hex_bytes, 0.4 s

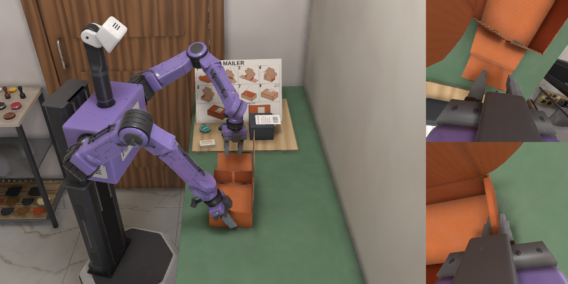R 34 1175 1067, 48 87 -4, -7 -1 -100, 14. L 49 1100 1382, -6 100 -7, -98 -7 -16, 45. Base. Camera 2000, -2 60 80, 100 3 0

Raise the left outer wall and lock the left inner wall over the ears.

7E580A7F57B87F987AE5172E76E7C96FD8EC4ABA0D800800800
